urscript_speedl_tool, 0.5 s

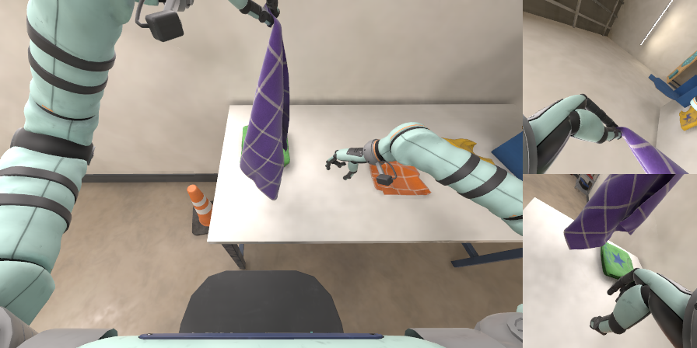R 236 443 320, 0 100 0, -76 0 65, 29, tips 13 11 104, 13 67 105, 6 37 62. L 13 73 339, 61 71 36, -61 71 -35, 0, tips 13 -33 105, 14 -44 106, 5 -38 53. Base. Head 0 48. Camera 565, 0 82 58, 100 0 0

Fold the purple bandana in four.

speedl(in_tool([0.000, 0.000, 0.000, 0.00, 0.00, 0.00]), a=5) # right
rq_move(163) # right
set_thumb([0.000, 0.000, 0.000]) # right
set_index([0.000, 0.000, 0.000]) # right
set_middle([0.000, 0.000, 0.000]) # right
speedl(in_tool([0.000, 0.000, 0.000, 0.00, 0.00, 0.00]), a=5) # left
rq_move(255) # left
set_thumb([0.000, 0.000, 0.000]) # left
set_index([0.000, 0.000, 0.000]) # left
set_middle([0.000, 0.000, 0.000]) # left
set_base([0.000, 0.000, 0.000])
set_head([0.00, 0.00])
